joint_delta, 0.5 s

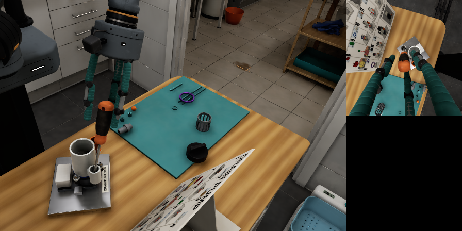R joints 1 -47 13 116 -45 76 -113, 466 101 237, 13 -39 -91, -51 -81 27, 55. Torso joints 777. Base. Camera 880 -180 672, -47 60 -65, 74 67 8

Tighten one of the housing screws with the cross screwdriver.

R507497506512504476513463
